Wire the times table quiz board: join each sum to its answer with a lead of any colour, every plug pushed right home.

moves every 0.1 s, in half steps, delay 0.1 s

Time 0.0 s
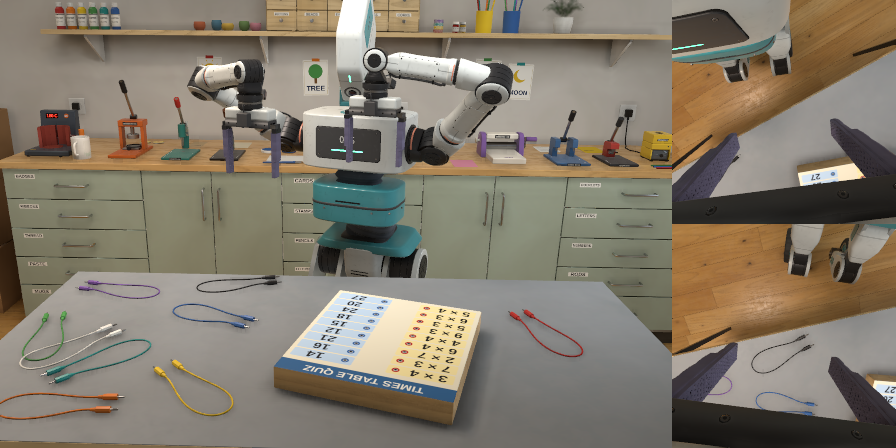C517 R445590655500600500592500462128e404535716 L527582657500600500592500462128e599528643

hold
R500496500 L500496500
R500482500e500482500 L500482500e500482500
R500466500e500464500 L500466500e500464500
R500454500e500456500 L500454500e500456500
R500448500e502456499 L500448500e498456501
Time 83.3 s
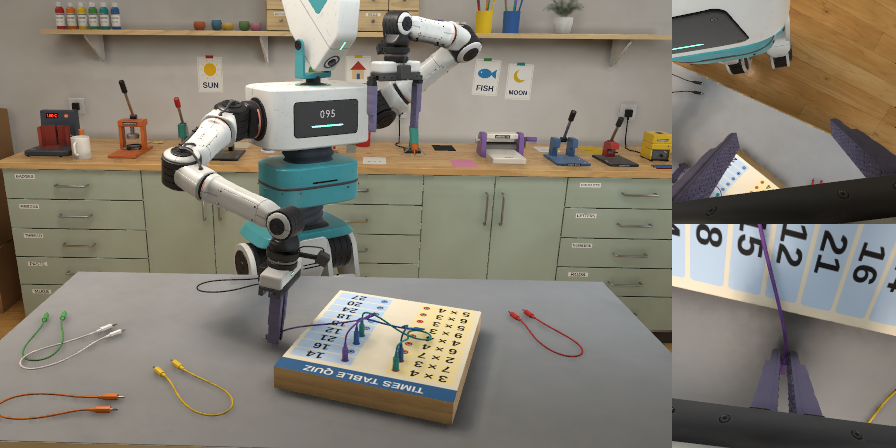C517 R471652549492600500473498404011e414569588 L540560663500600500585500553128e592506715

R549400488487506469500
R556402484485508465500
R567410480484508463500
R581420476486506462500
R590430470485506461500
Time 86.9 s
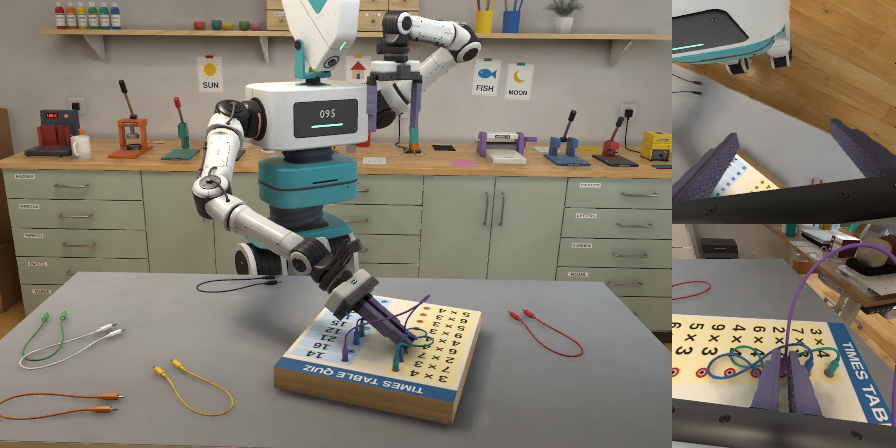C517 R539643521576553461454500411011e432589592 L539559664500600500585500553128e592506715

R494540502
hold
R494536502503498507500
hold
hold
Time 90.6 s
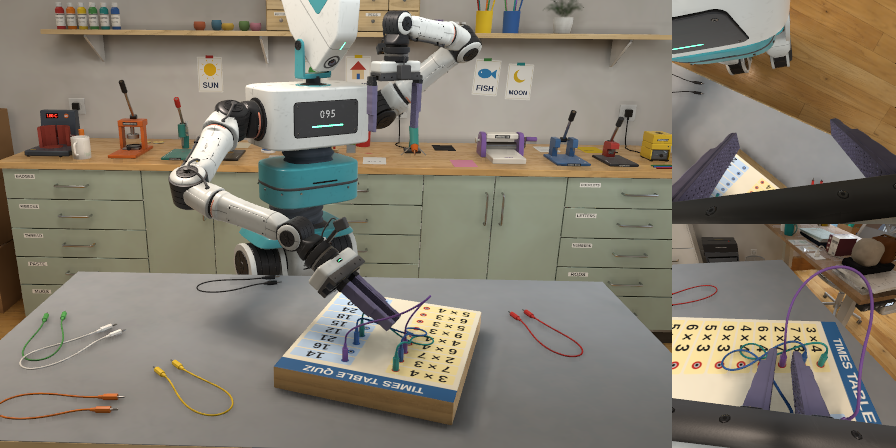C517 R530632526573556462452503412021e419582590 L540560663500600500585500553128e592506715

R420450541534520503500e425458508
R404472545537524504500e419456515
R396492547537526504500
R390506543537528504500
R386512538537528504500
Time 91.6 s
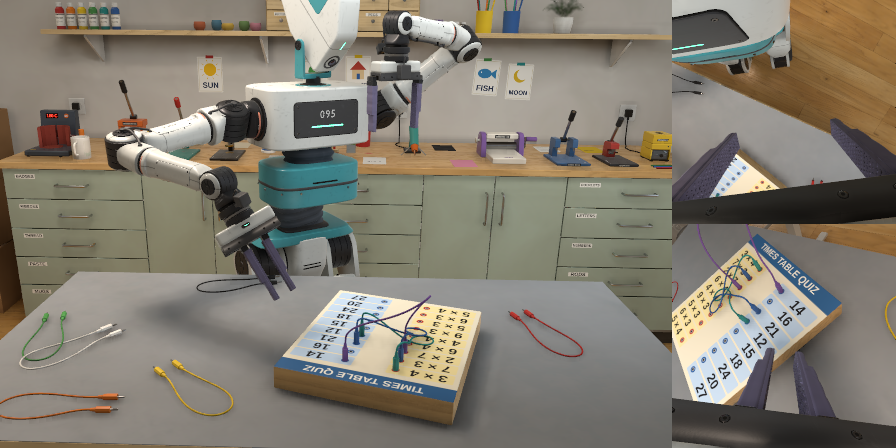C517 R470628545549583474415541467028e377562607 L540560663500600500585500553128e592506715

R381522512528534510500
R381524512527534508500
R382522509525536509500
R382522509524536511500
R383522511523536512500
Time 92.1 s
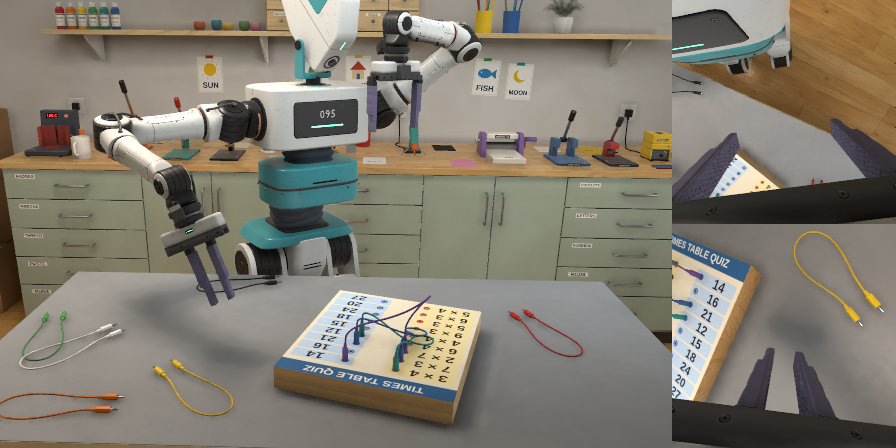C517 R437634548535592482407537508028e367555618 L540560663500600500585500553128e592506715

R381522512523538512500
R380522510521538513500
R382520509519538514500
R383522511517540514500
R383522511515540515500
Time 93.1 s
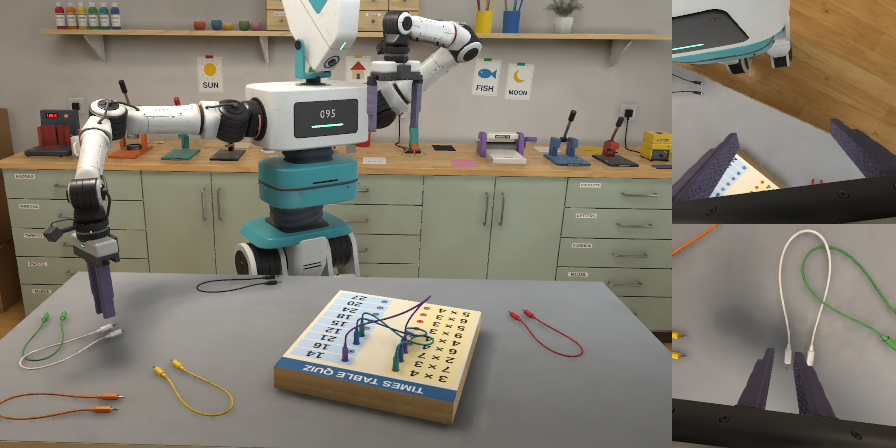C517 R372646555503600498435503576028e363550625 L540560663500600500585500553128e592505715

R433512507503512507500
R460508504502504504500
R481504502
hold
hold
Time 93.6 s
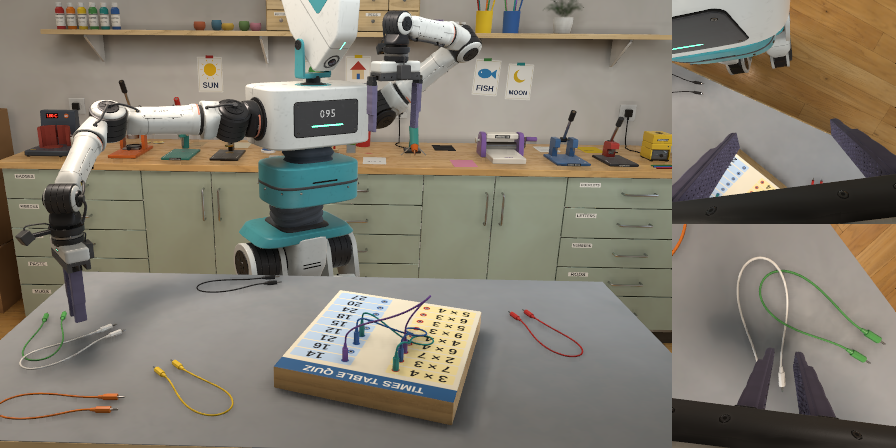C517 R362648556500600500439500579028e363550625 L540560663500600500585500553128e592505715

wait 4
R499500498
hold
hold
hold
R505522502
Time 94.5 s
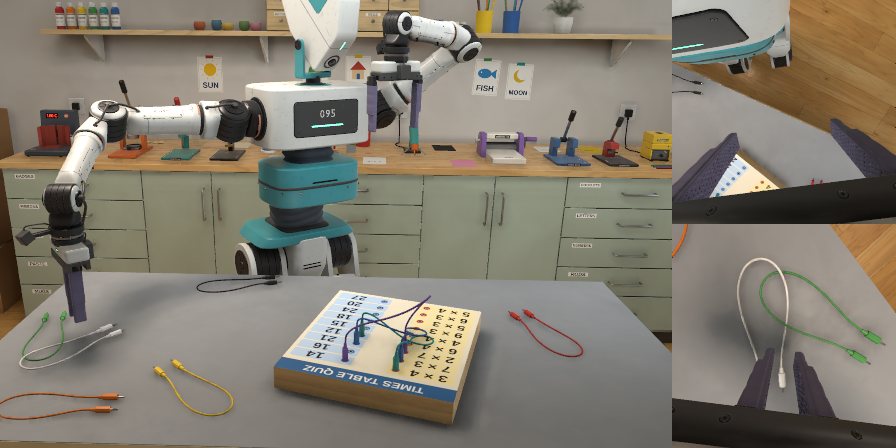C517 R362647556500600500439500579028e363550625 L540560663500600500585500553128e592505715

R510546502
R507552501
R503546501
R503534501
R502522499
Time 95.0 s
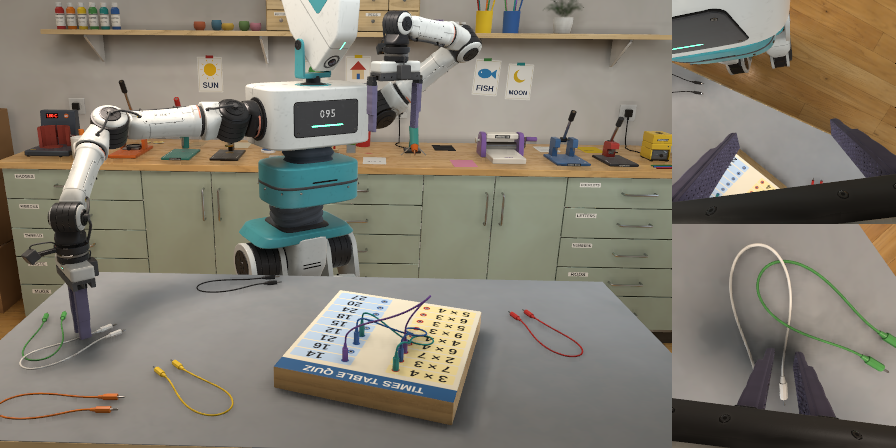C517 R363659556500600500439500579028e365553621 L540560663500600500585500553128e592505715

R498510501
R498506501500498500472
hold
hold
hold
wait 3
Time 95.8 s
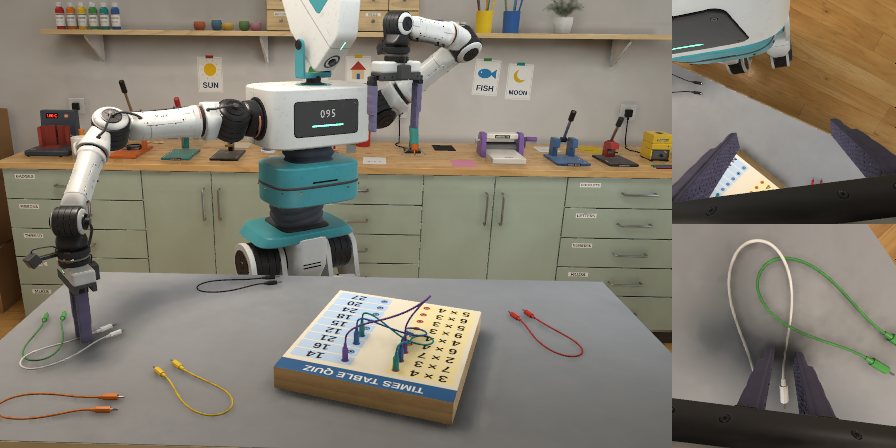C517 R363660556500600500439500579028e366554621 L540560663500600500585500553128e592505715

hold
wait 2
R504506498
hold
hold
R512490497500498500500
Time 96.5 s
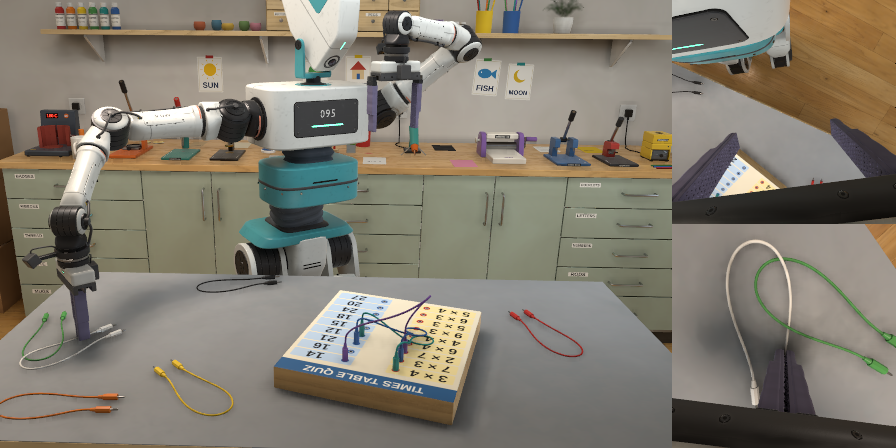C517 R363660556500600500439500579002e365554621 L540560663500600500585500553128e592505715

R522474499500494500500
R537454504500486500500
R557446506500478500500
R579460507500470500500
R595478507500464500500
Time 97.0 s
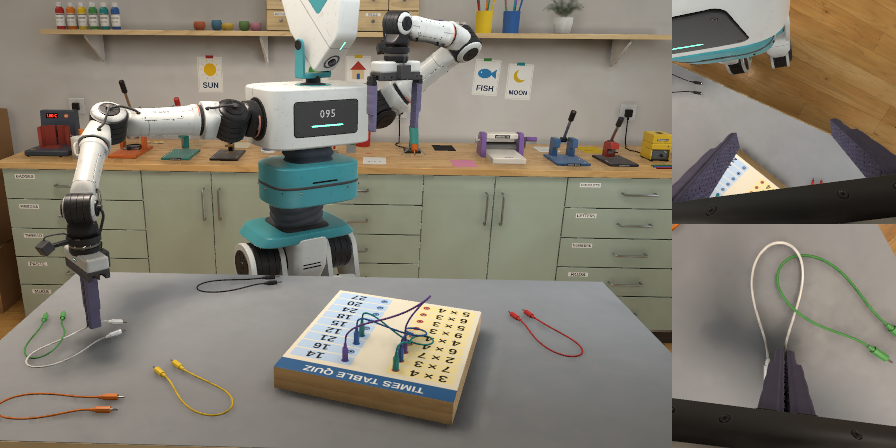C517 R374650557499600500429500570002e364550624 L540560663500600500585500553128e592505715

R603492508502464499500
R608500508502464499500
R606510509499464498500
R597520508499466498500
R579534505502474499500
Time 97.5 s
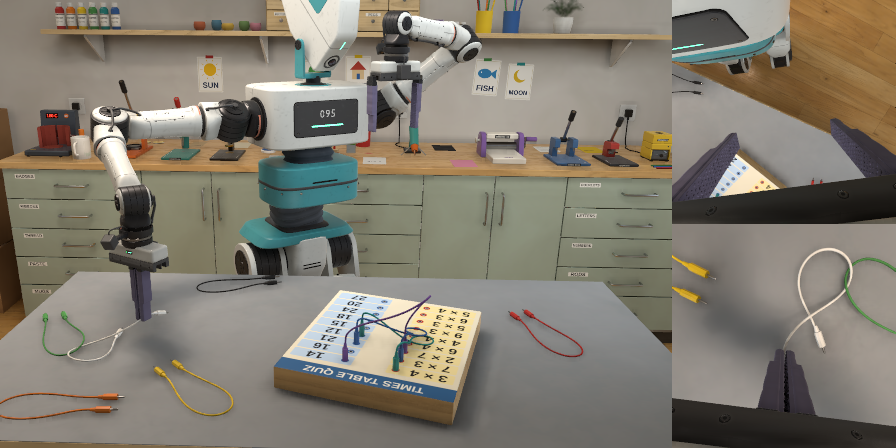C517 R399649559499600500411500545002e366554620 L540560663500600500585500553128e592505715

R556546504502482499500
R534542503499490498500
R519528503
R507514501
R500504500500500500500
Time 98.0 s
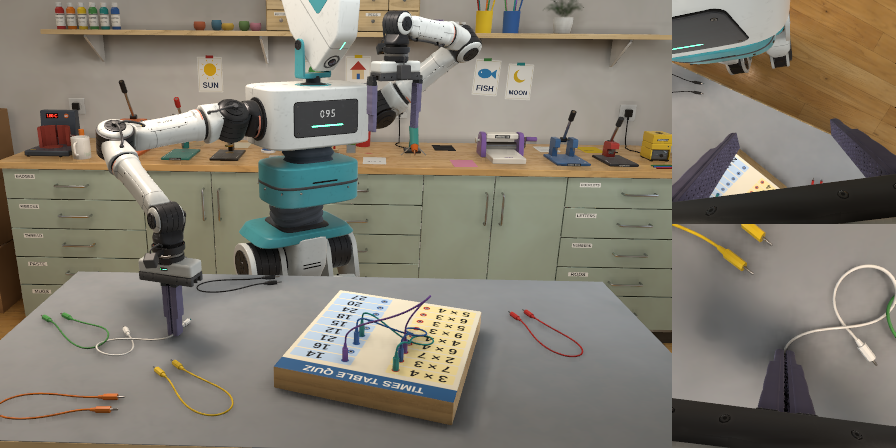C517 R413659560500600500405500530002e371560613 L540560663500600500585500553128e592505715

hold
hold
hold
hold
R500500500500500500525
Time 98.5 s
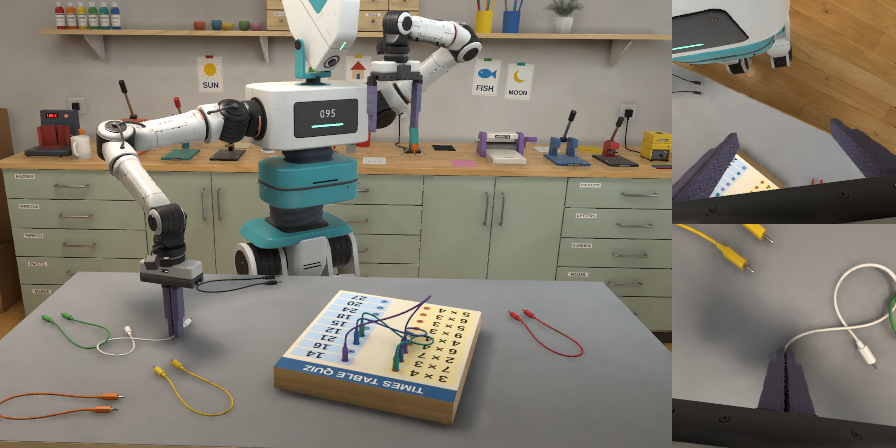C517 R413659560500600500405500530002e371561613 L540560663500600500585500553128e592505715

hold
hold
hold
hold
hold
hold
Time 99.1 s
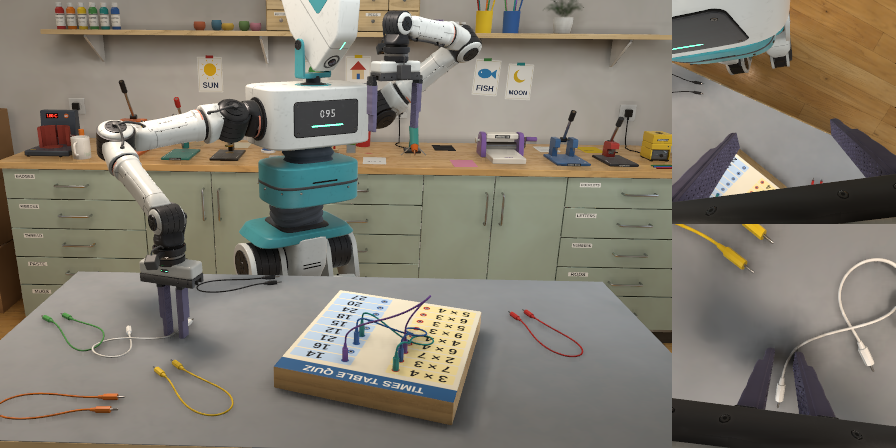C517 R413659560500600500405500530027e371561613 L540560663500600500585500553128e592505715

hold
R500480500
R501460502504500500500
R504458514522500495500
R507466525539500490500
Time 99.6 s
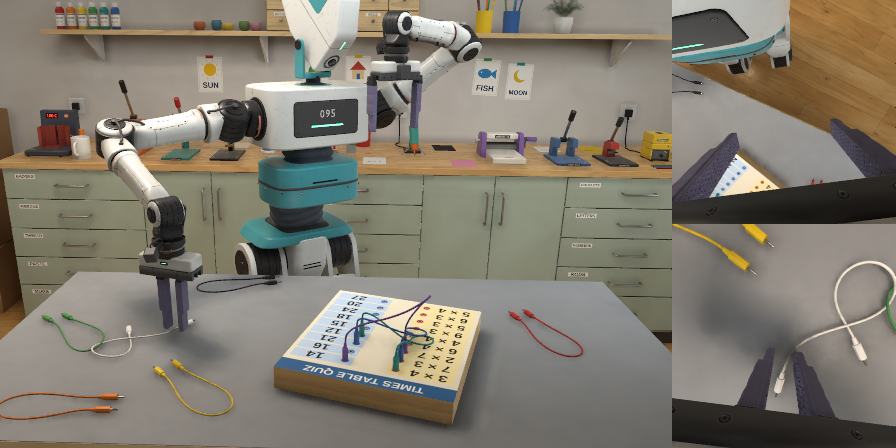C517 R414653561502600507405499531027e371560613 L540560663500600500585500553128e592505715

R511474535550498485500
R510478539552498484500
R509482537548498484500
R509488531540500487500e539522468
R506494519524500494500
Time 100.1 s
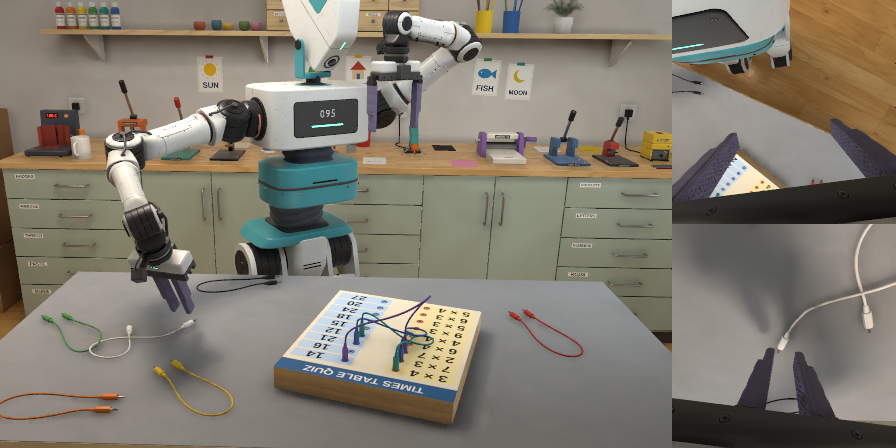C517 R416647570515588546404501529027e378566606 L540560663500600500585500553128e592505715

R502498506508500499500
hold
hold
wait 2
R500516500500516500500
R502534499500532500500
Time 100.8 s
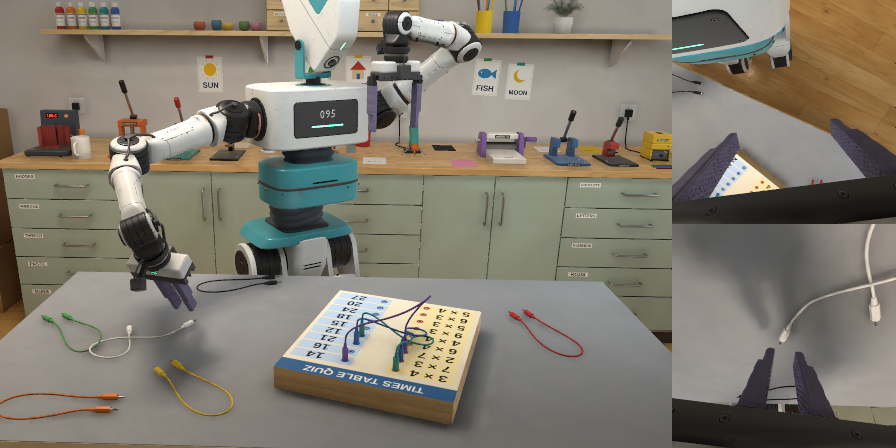C517 R417647571516584552404500530027e382567603 L540560663500600500585500553128e592506715

R502542499500530500500
R502544499500520500500
R502536499498510501500
R500526500498504501473
R500514500500500500500
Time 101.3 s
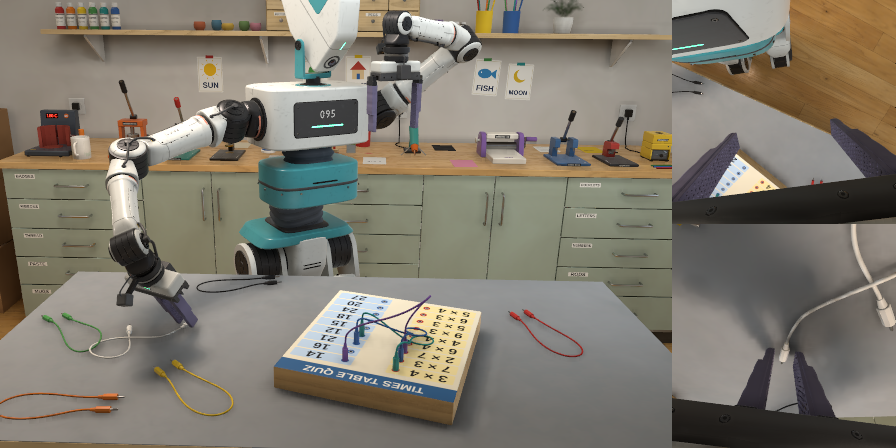C517 R417657571527584547413500549027e381570605 L540560663500600500585500553128e592506715

hold
hold
hold
hold
hold
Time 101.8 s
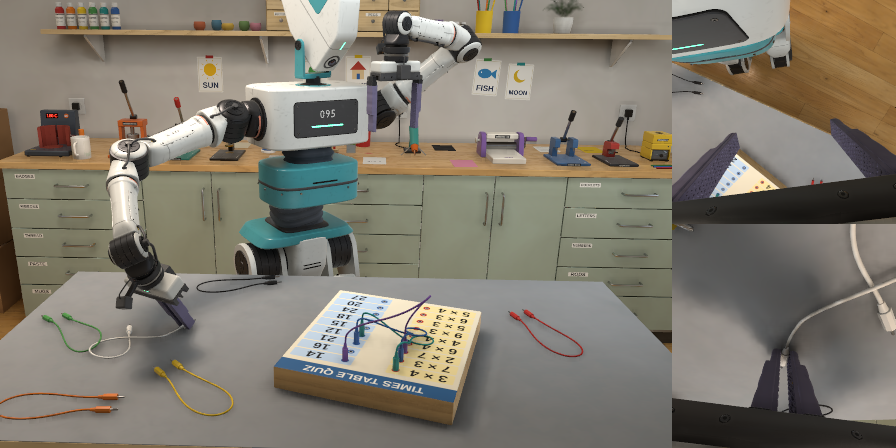C517 R417658571527584548413500549011e381570605 L540560663500600500585500553128e592506715

hold
R509490501497498497500
R522472499492494492500
R539450501485486485500
R556442500478478475500
R576450500470472470500
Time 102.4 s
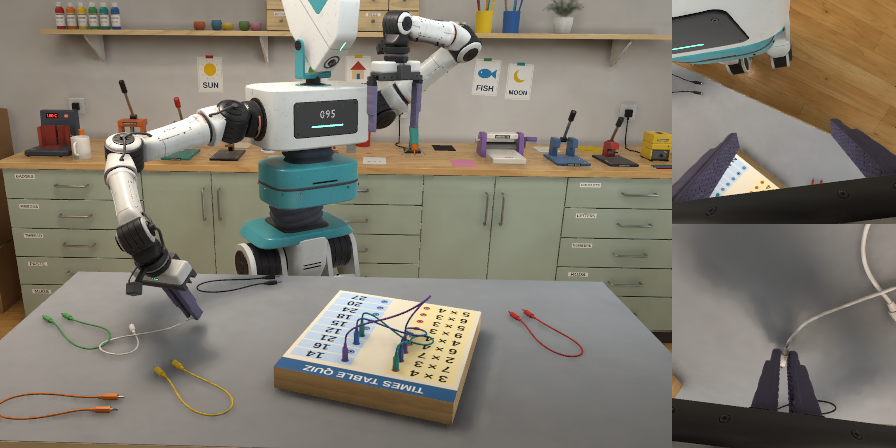C517 R425649571532586541409515539011e376565608 L540560663500600500585500553128e592506715

R593462499463468466500
R600468500461466465500
R602472500460466467500
R604476499459468470500
R604476499457468471500
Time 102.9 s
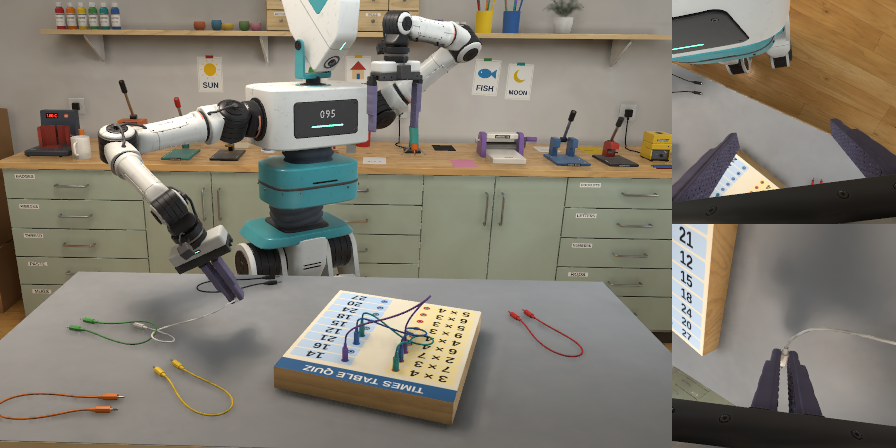C517 R450641571546586523412547502011e373562611 L540560663500600500585500553128e592506715

R602474500453468472500
R604474499452468475500
R604474499451470477500
R604476499450470480500
R604476499448470481500
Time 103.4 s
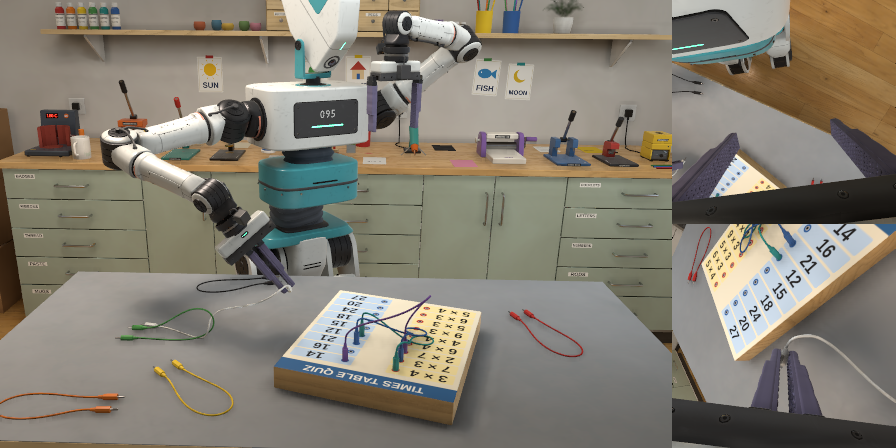C517 R482634570563578500433553448011e376565608 L540560663500600500585500553128e592506715

R603474497446472482500e531520476
R602474493447474483500
R603476491446476486500
R599486488445478489500
R592496482446480491500
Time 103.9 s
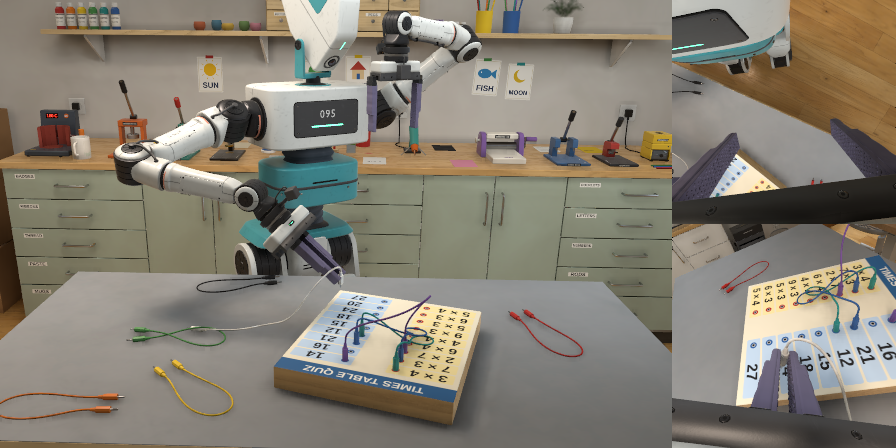C517 R508628568574565482455528415011e385571602 L540560663500600500585500553128e592505715

R576520480456484493500
R558540482467490495500
R536542487480494498500
R516534491491498499500
R505520496
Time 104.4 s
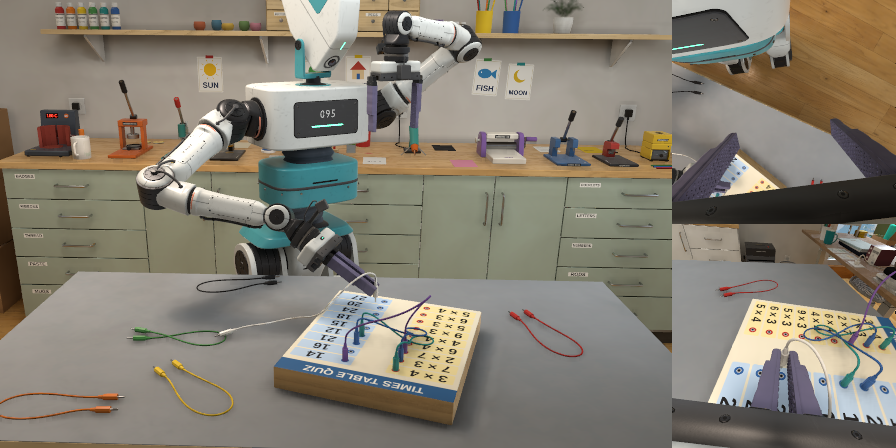C517 R525634564580553473467500405011e398584598 L540560663500600500585500553128e592505715

hold
hold
hold
hold
R499504498
R497510499
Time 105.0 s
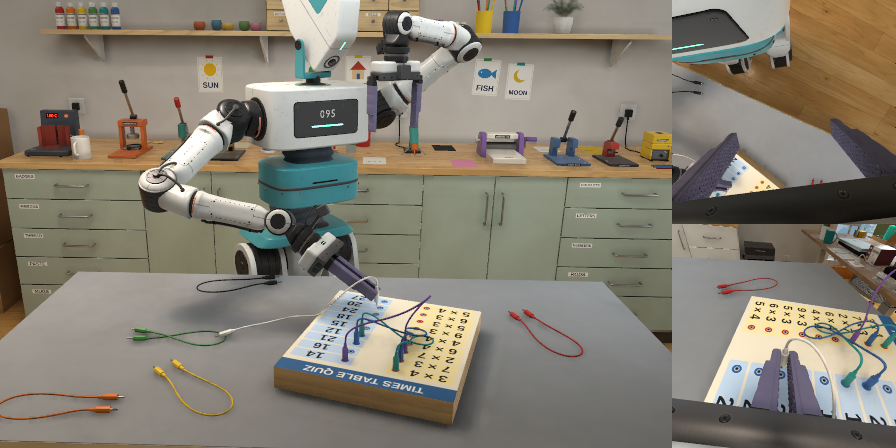C517 R525636564580553472467500406011e399586599 L540560663500600500585500553128e592506715

R498516501
R499518498
R499518498
R500518500
R500516500
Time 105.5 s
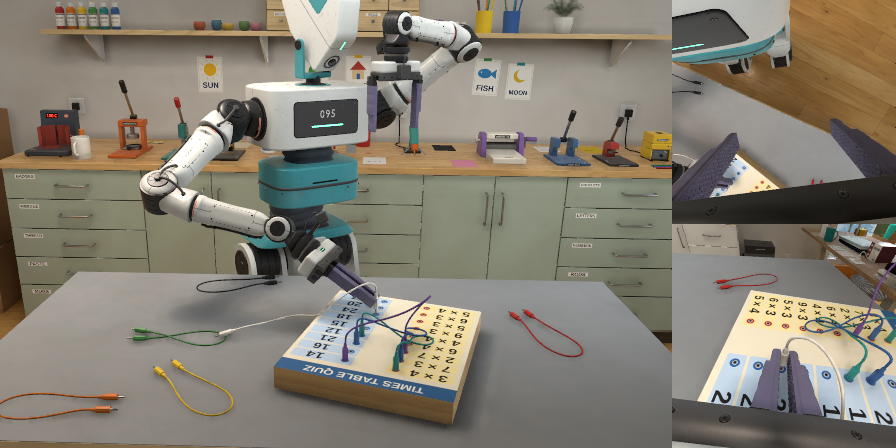C517 R524641564580553472467500406011e399588599 L540560663500600500585500553128e592506715

R500514500
hold
R498508501
hold
hold
R498514501
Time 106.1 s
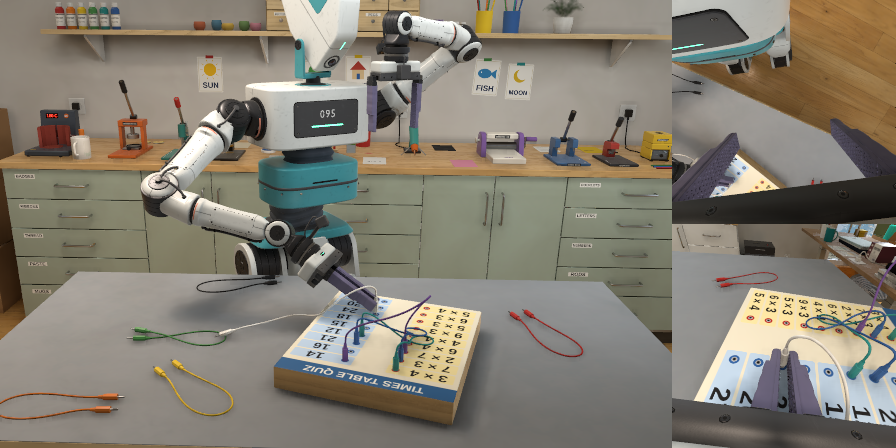C517 R524642564580553472467500406011e399589600 L540560663500600500585500553128e592506715

R498524501
R496530500
R494536501e504506500
R494532501e504502498
R494530501
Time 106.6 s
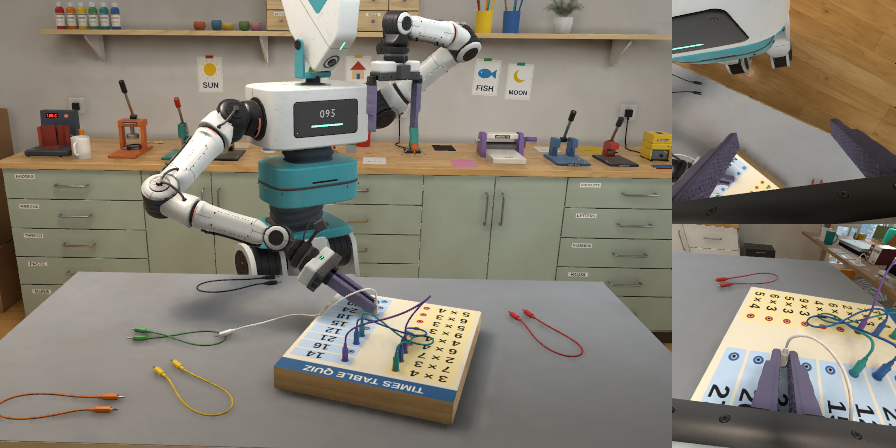C517 R525644564582550472467500405011e399590601 L539560664500600500585500553128e592506715

hold
hold
R494522501
R496514500
R496506500
R497500499
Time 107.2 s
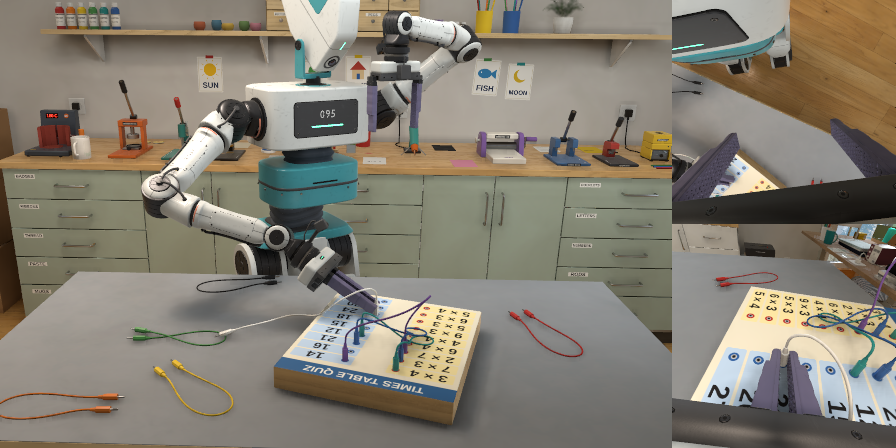C517 R525644564581552472467500406011e400590600 L540560663500600500585500553128e592506715

R497498499
hold
hold
R497498499500500500510
hold
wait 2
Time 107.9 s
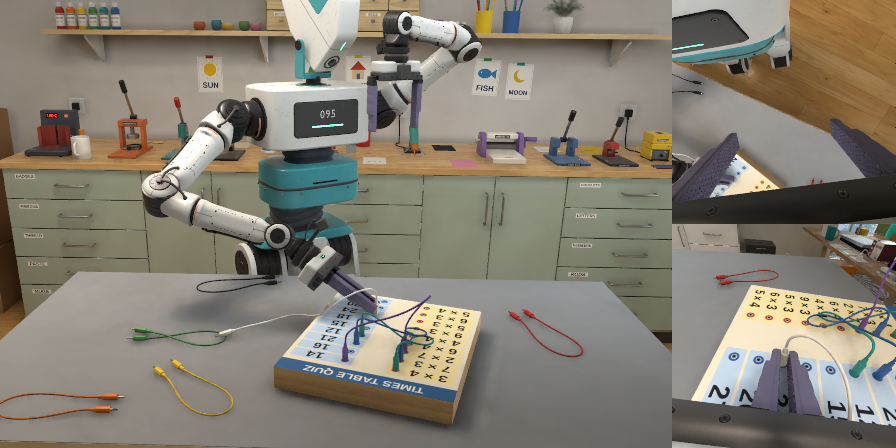C517 R525644564580553472467500405011e400589600 L540560663500600500585500553128e592506715

hold
hold
hold
R503498501
hold
R500500500
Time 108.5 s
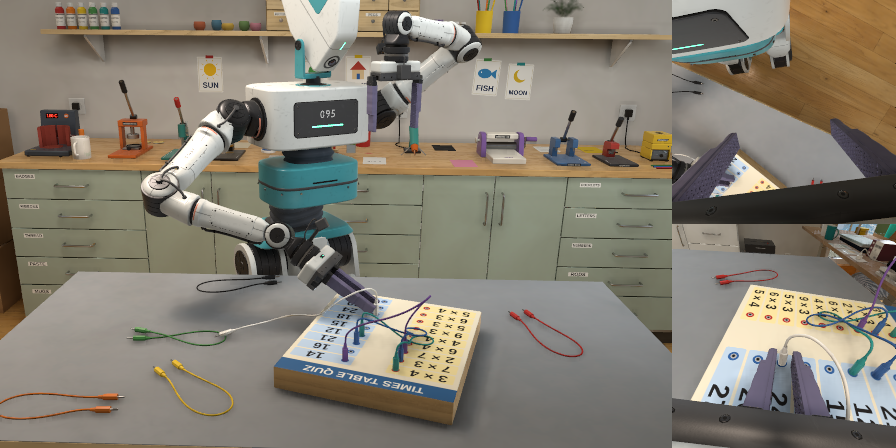C517 R524644564580553472467500406021e400589600 L540560663500600500585500553128e592506715

hold
R494498501
R489490505
R477476508
R465462509499500503500
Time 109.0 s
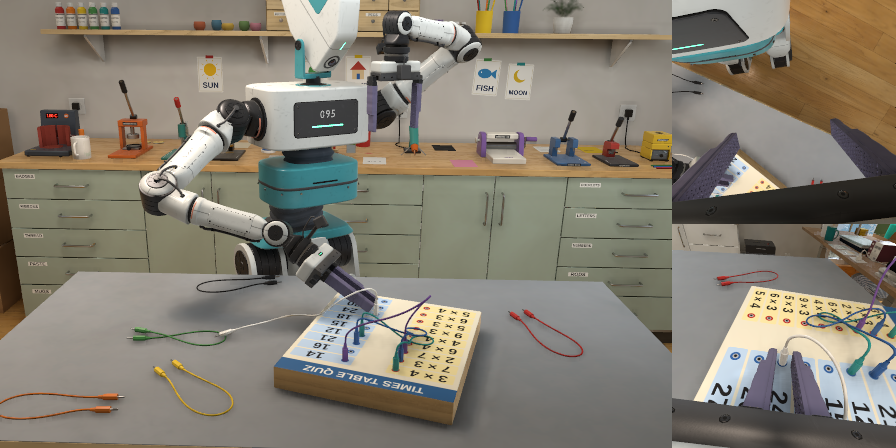C517 R523642565580553472467500406021e398588600 L540560663500600500585500553128e592506715

R458446509499500509507
R457430506499498518500
R451430502499496533500
R445444498501496548500
R435470495500494556500
